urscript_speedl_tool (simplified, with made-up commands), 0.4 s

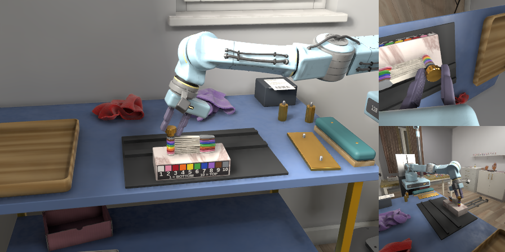R -51 413 925, -40 91 -11, -88 -42 -24, 29. Camera 547, 0 41 91, 100 -1 0

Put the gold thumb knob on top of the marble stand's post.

speedl(in_tool([-0.023, -0.008, 0.001, 0.05, -0.10, 1.76]), a=5)
rq_move(168)
